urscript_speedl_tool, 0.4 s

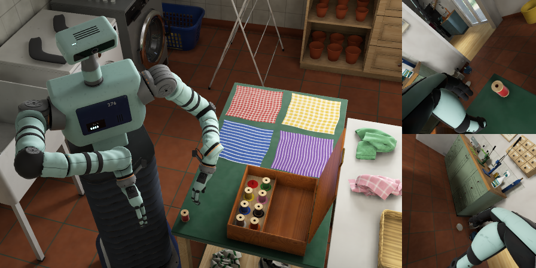R -275 1280 950, 0 100 0, 39 0 -92, 81, tips 13 -10 103, 18 89 104, 3 90 105. L -76 1427 1129, 0 100 0, 44 -1 90, 44, tips 13 -11 104, 18 -67 105, 3 -68 106. Base. Camera 1550, -4 69 72, 100 5 0

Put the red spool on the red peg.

speedl(in_tool([0.000, 0.000, 0.000, 0.00, 0.00, 0.00]), a=5) # right
rq_move(0) # right
set_thumb([0.000, 0.000, 0.000]) # right
set_index([0.000, 0.000, 0.000]) # right
set_middle([0.000, 0.000, 0.000]) # right
speedl(in_tool([0.094, -0.087, 0.011, 0.00, -0.01, 0.31]), a=5) # left
rq_move(116) # left
set_thumb([0.000, 0.000, 0.000]) # left
set_index([0.000, 0.000, 0.000]) # left
set_middle([0.000, 0.000, 0.000]) # left
set_base([0.000, 0.000, 0.000])
